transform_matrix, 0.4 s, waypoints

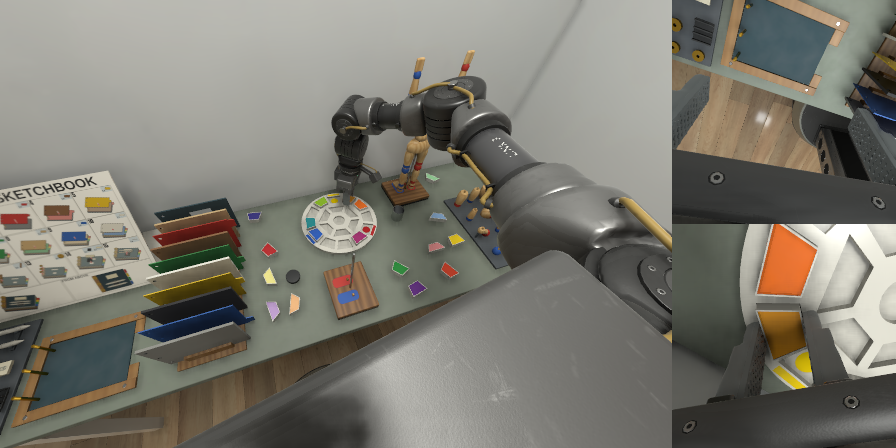R 615 -308 28, 0 0 -100, -70 71 0, 30. L 456 440 310, 0 0 -100, 0 -100 0, 110. Base. Head -25 53. Camera 117 -31 638, 54 -25 -80, -42 -91 0
right matrix: -0.710 -0.704 -0.001 0.615 -0.704 0.710 0.001 -0.308 0.000 0.001 -1.000 0.028; gripper: 0.030
left matrix: 1.000 0.000 0.000 0.456 0.000 -1.000 0.000 0.440 0.000 0.000 -1.000 0.310; gripper: 0.110
base: 0.000 0.000 0.000
head: -0.434 0.927

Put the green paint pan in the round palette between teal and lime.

right matrix: -0.710 -0.704 0.000 0.613 -0.704 0.710 0.002 -0.307 -0.001 0.001 -1.000 0.033; gripper: 0.044
head: -0.433 0.927
